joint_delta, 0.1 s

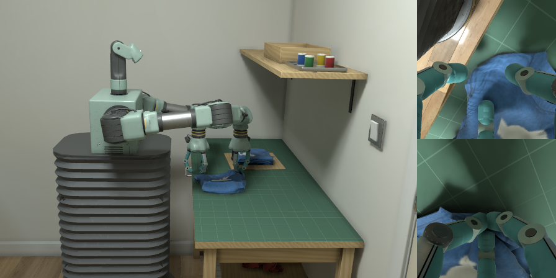R joints 99 1 -107 75 -104 90 -76, 526 53 45, 0 0 -100, 50 -87 0, 0, tips 0 -5 147, 5 3 148, -10 6 146. L joints 77 21 -79 128 -142 128 119, 347 49 44, 0 0 -100, 50 87 0, 43, tips 0 30 146, 25 -15 147, -25 -15 147. Torso joints 254. Base. Camera 271 -1641 672, 7 96 -28, 100 -6 3

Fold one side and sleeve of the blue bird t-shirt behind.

R500500500500500500500537t500526481i466481469m532482475 L494500495500494496502498t500500500i499501500m500501500 B500500500
